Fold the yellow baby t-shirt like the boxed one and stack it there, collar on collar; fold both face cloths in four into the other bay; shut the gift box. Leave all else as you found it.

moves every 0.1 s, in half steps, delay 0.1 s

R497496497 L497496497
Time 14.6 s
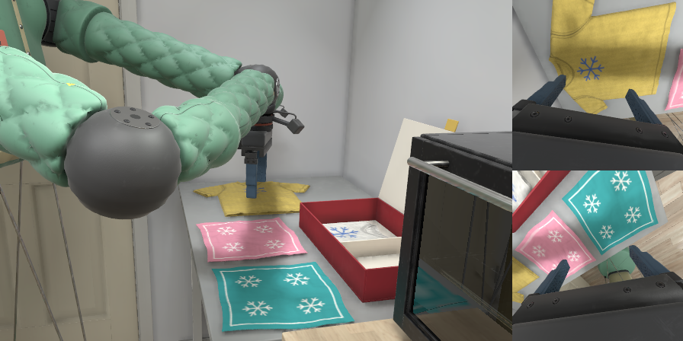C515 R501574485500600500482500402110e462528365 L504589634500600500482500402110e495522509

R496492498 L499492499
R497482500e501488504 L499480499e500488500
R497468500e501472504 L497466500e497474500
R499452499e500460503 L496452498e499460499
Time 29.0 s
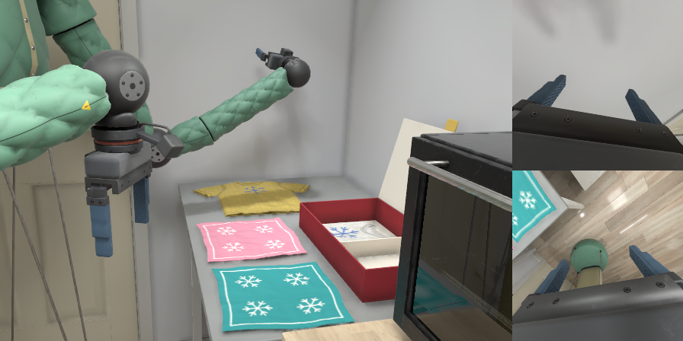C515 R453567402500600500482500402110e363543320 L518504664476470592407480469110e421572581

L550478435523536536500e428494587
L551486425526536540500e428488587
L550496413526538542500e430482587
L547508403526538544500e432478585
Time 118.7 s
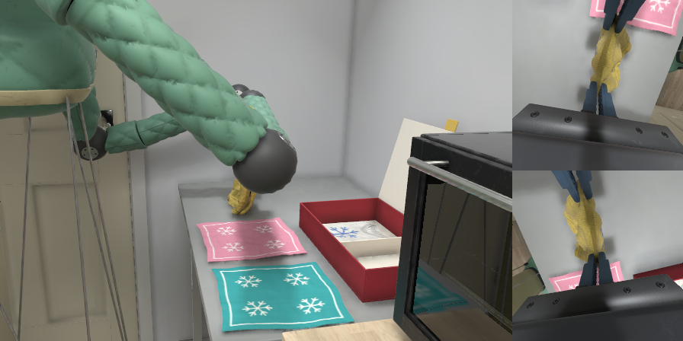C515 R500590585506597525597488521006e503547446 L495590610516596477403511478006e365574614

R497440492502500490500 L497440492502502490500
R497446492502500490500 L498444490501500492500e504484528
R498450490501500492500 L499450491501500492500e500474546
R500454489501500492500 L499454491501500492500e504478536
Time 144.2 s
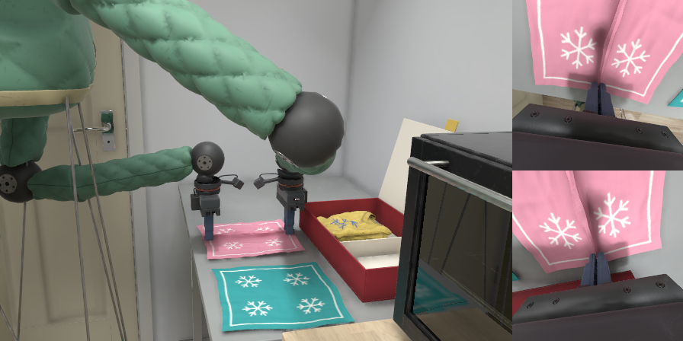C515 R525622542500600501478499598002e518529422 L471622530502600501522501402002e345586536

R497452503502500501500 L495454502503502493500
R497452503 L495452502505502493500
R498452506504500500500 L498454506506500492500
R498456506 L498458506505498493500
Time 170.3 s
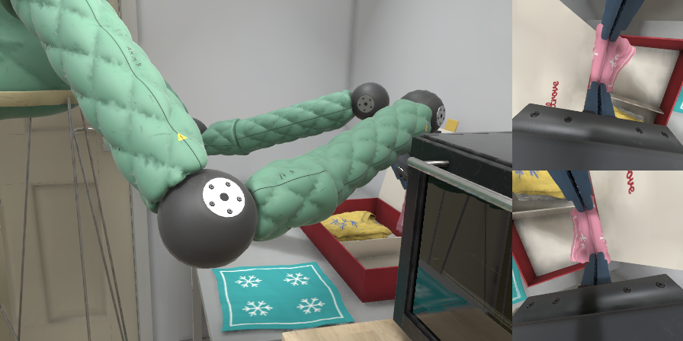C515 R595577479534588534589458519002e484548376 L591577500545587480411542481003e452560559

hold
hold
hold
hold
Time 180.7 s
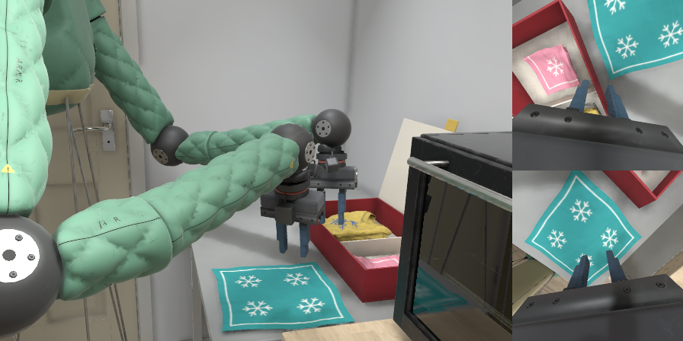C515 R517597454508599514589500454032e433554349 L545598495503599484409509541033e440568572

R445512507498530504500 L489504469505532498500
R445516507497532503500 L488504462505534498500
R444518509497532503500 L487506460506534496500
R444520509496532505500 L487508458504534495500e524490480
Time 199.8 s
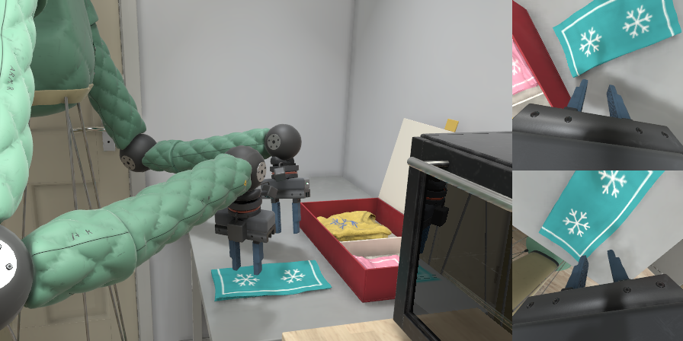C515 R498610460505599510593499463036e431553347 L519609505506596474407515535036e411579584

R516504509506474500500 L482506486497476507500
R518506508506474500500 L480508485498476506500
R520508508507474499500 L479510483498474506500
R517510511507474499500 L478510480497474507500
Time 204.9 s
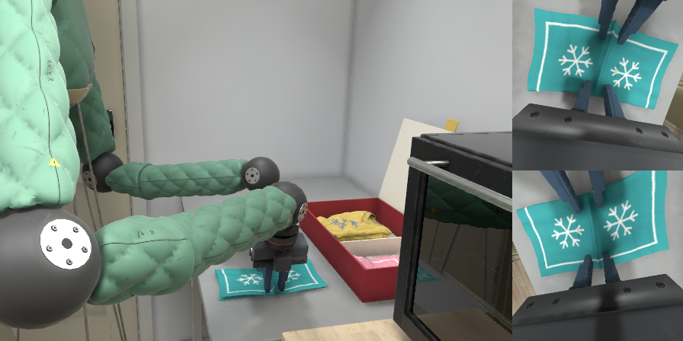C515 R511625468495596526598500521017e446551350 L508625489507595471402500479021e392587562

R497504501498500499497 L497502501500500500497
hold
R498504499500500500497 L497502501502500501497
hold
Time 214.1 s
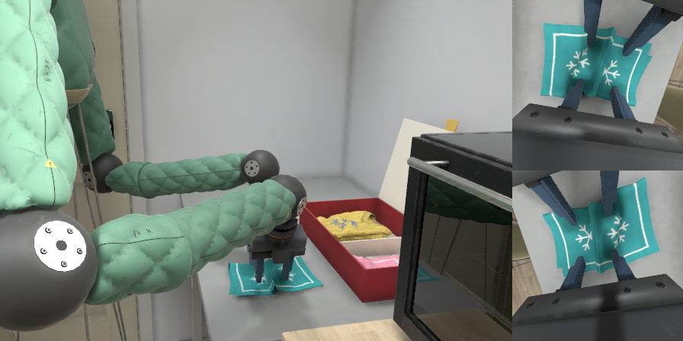C515 R510621471493595532598500521048e445552350 L507621488506595470402499478048e392587562

R497516503 L498514499
R497514501 L498514499
R497510501 L497510501
L497506501
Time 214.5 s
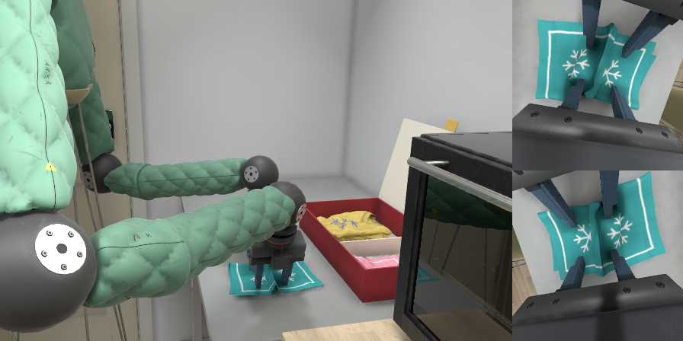C515 R510624472493595532598500521048e444553351 L507624488507595469402500478048e391587562

hold
hold
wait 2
R497502501500500500540 L497504501499500502540
R497502501500500500540 L497504501499500502540
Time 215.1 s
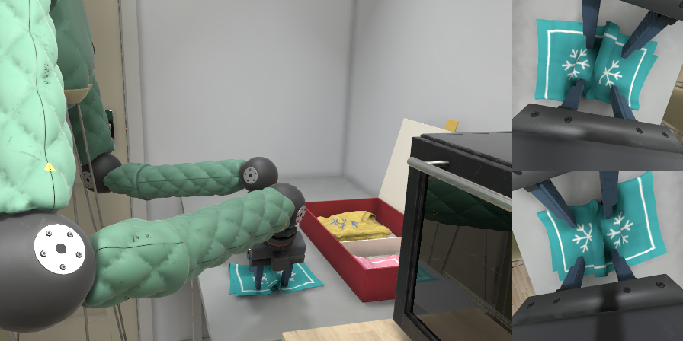C515 R510624472493595532598500521048e444553351 L507624488507595470402500478048e391587562

R497502501500500500540 L497504501502500501540
R497502501500500500540 L497504501502500501540
R497500501500500500529
L498502504499500502500
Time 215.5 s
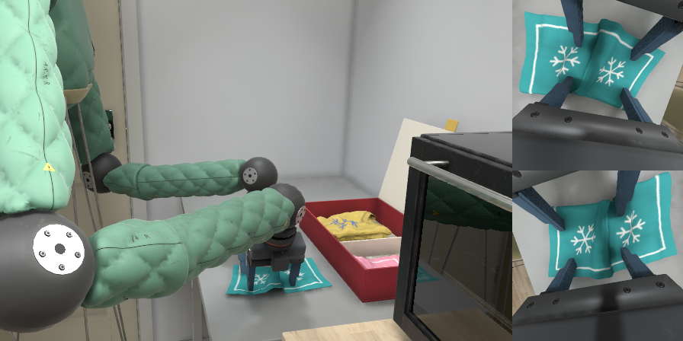C515 R510625472493594532598500521088e444553351 L507624488507595470402501478087e391587562

hold
L497502501
R497500501
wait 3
R497492501 L497494503
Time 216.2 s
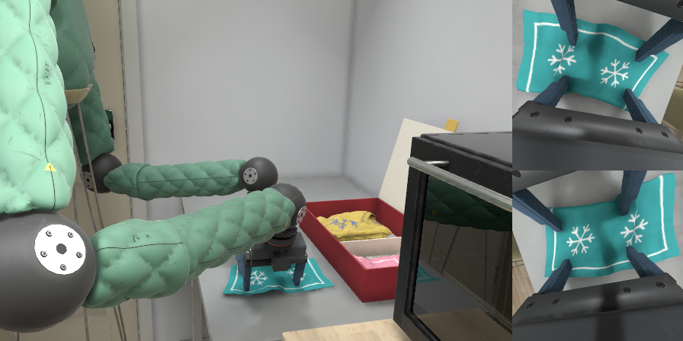C515 R510625472493594532598500521100e444553351 L507624488507595470402501479100e391587562

R497482501 L497484503
R498470499 L497472503
R496466498498502499500 L498466504
R496464494496506500500 L500466511503506499500
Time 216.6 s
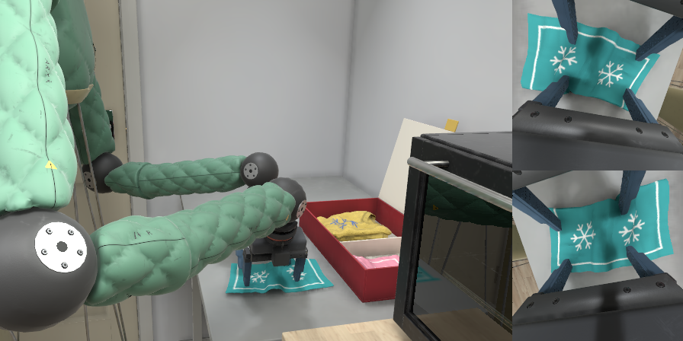C515 R510620471494595532598500520100e445551350 L507620488507595470402500478100e392587562

R496466488493512501500 L500466520503514497500e522494514
R497464477492514503500 L505464530506516496500
R493466469492514503500 L505466541506514496500
R492468466493512501500 L506468544503512497500
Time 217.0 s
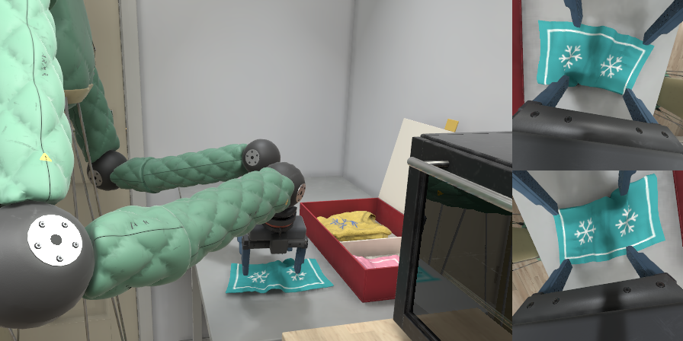C515 R509613467495596527599502511100e445548346 L508613494506596473401503488100e395586568

R494470467493512501500 L506470544503512499500
R495476472495508502500e495486485 L506476537503508499500
R494482478496506500500 L503482529503506499500
R496490490 L500490515
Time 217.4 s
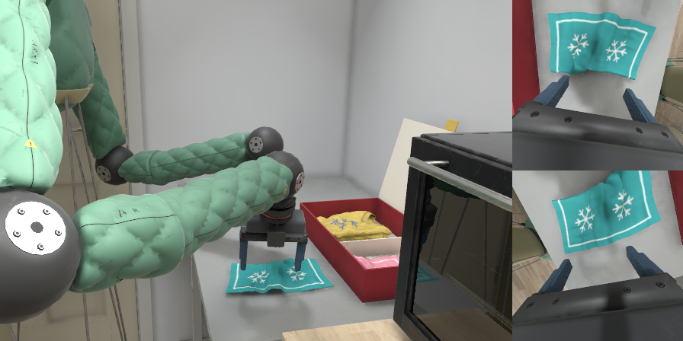C515 R509608460496597524600504504100e443544342 L509608502505597474400504495100e398584574

R497494497500500500500
L499498502
hold
R498498504
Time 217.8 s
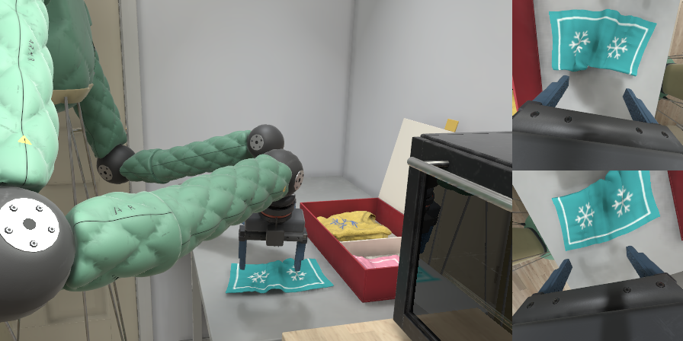C515 R508608460495597524600504504100e443543341 L510608502505597475400504496100e398584575

hold
hold
R499498502
hold
hold
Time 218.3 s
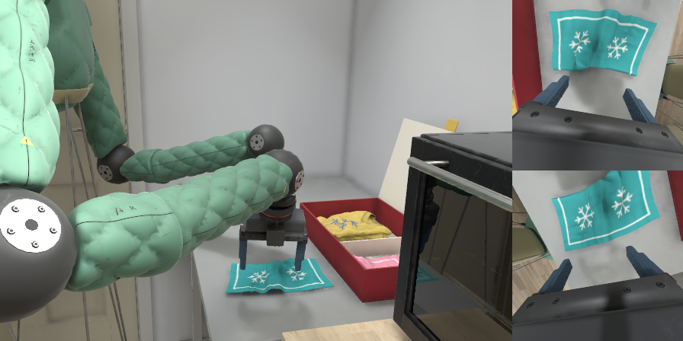C515 R509608460495597524600504504100e443544342 L510608503505597475400504495100e398584575

hold
R494498504500506500494 L503496503501504498494
R490498504497512501500 L507494505501510498500
R487498505497516501500 L511494505503514497500
R486498507497518503494 L516494504503518497494
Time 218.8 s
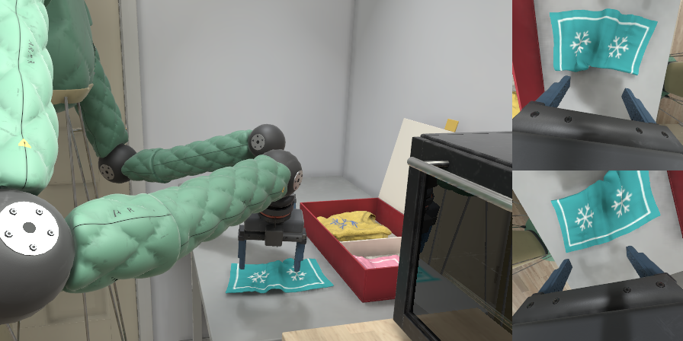C515 R508608460496597523600504498094e442545342 L511608503505597475400505500094e401583576

R484498508495522502500 L517492505503520497500
R484498508495526502494 L519492506504524495494
R480498511495528502500 L519494506506526496500
R480498511495530502494 L522492505506528496494
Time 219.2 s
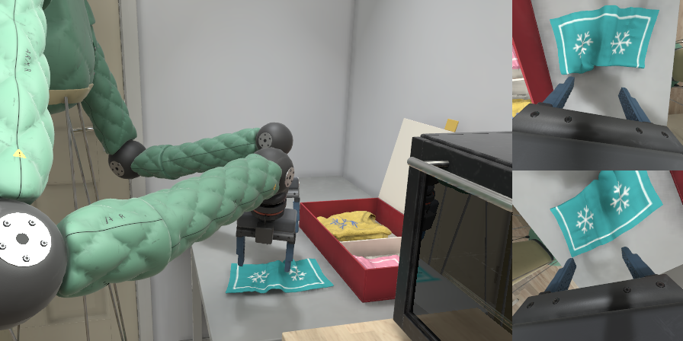C515 R505608462498598521598506481084e438549345 L515607504504597478402508517082e409580581

R482498512495532502500 L522492505507530494500e546482510
R479500513494532504494 L524494506507530494494
R479500515494534504500 L522494505507532494500
R480498516494534504494 L522494505506532496494
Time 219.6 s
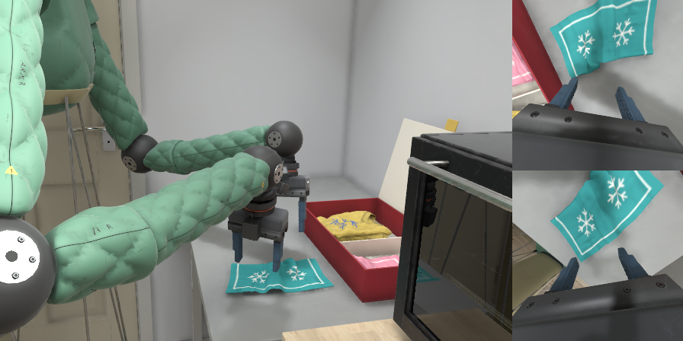C515 R501609464500599517591507458072e433555350 L521606505503598482408509538070e417576584

R480500516494534504500 L520494504506532496500
R482500516494532504494e474536537 L520494504507530494494
R483500515495532502500 L514496502507530494500
R485500515495532502494 L513496499504530495494
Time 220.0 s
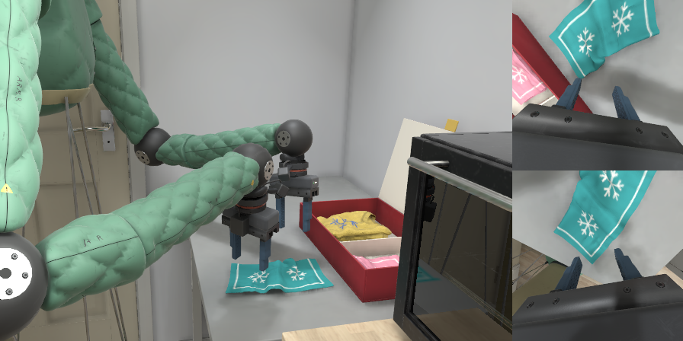C515 R498609468501599513577507437060e427562357 L525606505502599487420510559058e425572588

R486502518495530502500 L512498496503528497500
R486504522495528502494 L512502496505526498494
R487506527495530502500 L510506496505526498500
R489508530495532502494 L509510495504526500494
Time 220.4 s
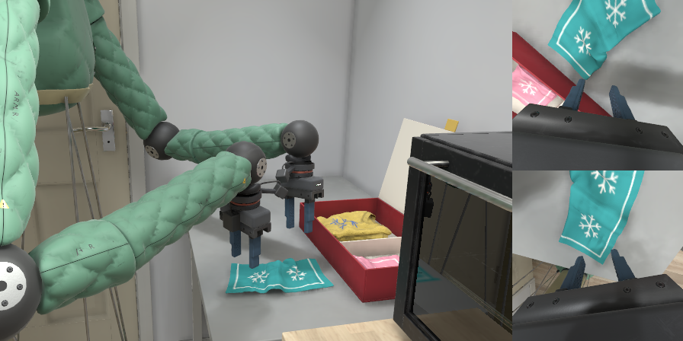C515 R495610472502600509561506421048e422568365 L528606505502599490434509575046e432568590

R491510533495532502500 L509514495504528500500
R488512538495534502494 L509516495507530499494
R490512539495534502500 L507520494507528499500
R490512539495532502494 L508520492504528500494e524490488
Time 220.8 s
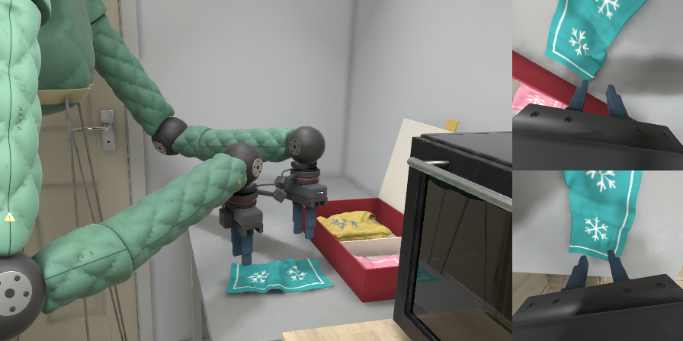C515 R493613479501600505539504408036e417576378 L531610503501600494451505587034e437564590

R493512538496530500500 L508520492504526500500
R493512536496528500500 L505520493505524498500
R494512530497524501500 L504516495505522498500
R495510528497520501500 L502514496504520500500
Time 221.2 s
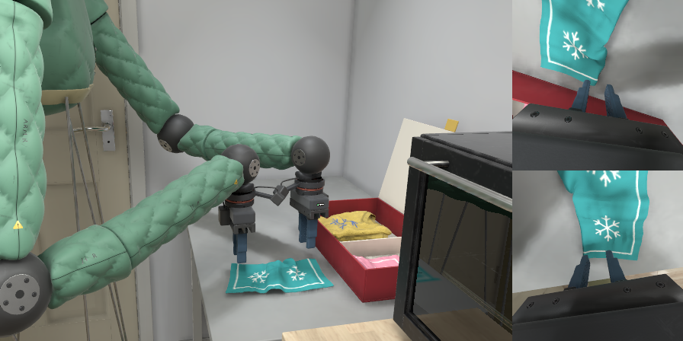C515 R492616487501600501518501402030e413581390 L532615502500600498469502595028e441562589

R495506522497516501500 L502510496502514501500
R498504516497512501497 L502508496500510500500
R499500508
R498498504500502500500
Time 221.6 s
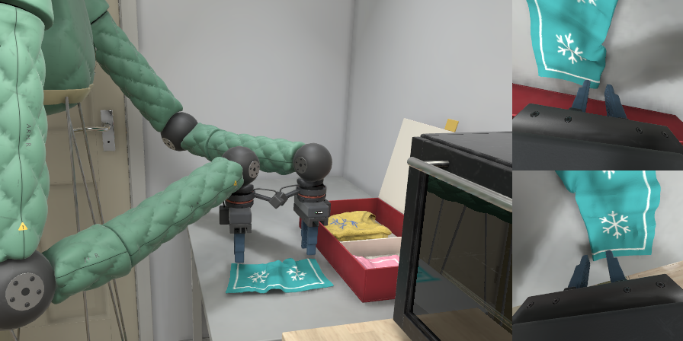C515 R492618491500600500507500400030e412583396 L533618501500600500478500598028e443561589

hold
hold
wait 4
R496496498
hold
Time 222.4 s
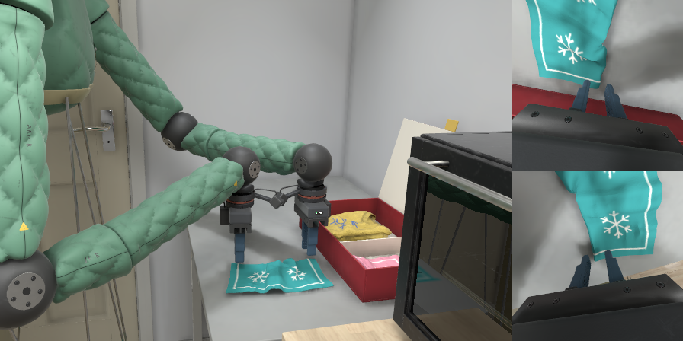C515 R492618491500600500507500400027e412583396 L533618501500600500478500598028e443561589

hold
hold
R497504501 L498502499
R498510499 L496510498
R498516499 L497516497
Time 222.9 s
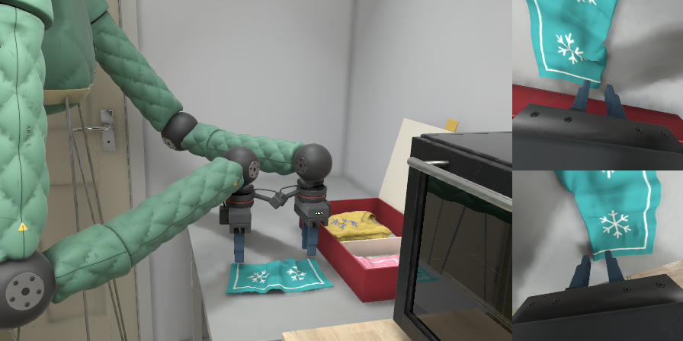C515 R492619491500600500507500400027e412583395 L533619500500600499478501598028e443562588

R498520499501500498500 L499518497
R498522499 L500520496503500499500
R499520497 L497520497
R499516497 L497516497
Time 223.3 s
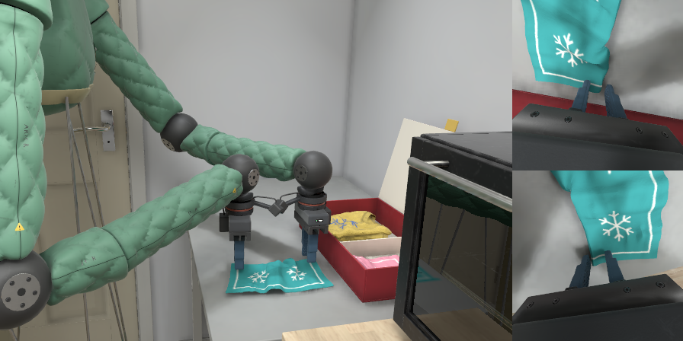C515 R492623490500600500507500400027e410583395 L533623499500600501478500598028e443562586

R498512499 L498512499
hold
hold
hold
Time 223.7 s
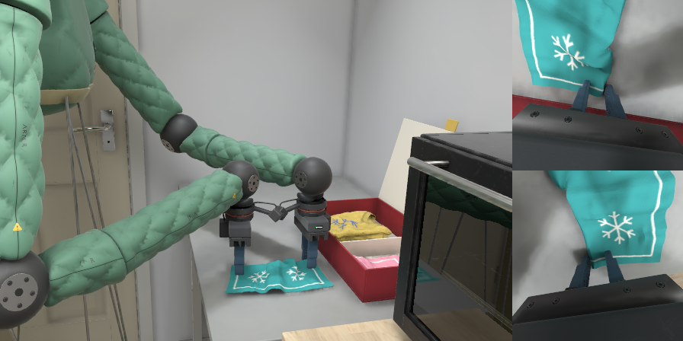C515 R492625490500600500507500400028e410583394 L533625499500600501478499598028e443562586

R499502502500500500497 L497500501500500500497
R497502501500500500496
R497502501500500500508
R497502501500500500497 L497500501500500500497
